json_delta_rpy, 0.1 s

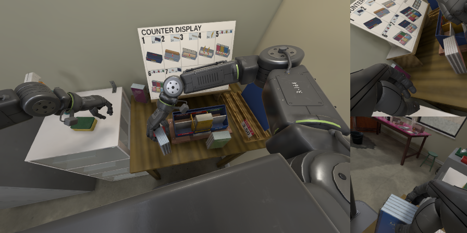R 327 -16 145, -35 -9 -93, -18 98 -3, 33, tips 13 17 104, 20 63 105, 6 63 105, -8 34 49, -18 34 43. L 462 180 179, 0 0 -100, -64 77 0, 13, tips 13 -27 105, 20 -52 106, 5 -52 105, -8 -34 55, -18 -32 50. Base. Head -15 57. Camera 122 -17 592, 53 -14 -84, -26 -97 0

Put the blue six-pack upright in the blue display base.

{"right": {"position": {"x": -0.8, "y": -14.4, "z": 10.0}, "rotation": {"roll": -1.3, "pitch": 0.7, "yaw": -3.6}, "grip": 0.23}, "left": {"position": {"x": -0.1, "y": -0.5, "z": 0.1}}}
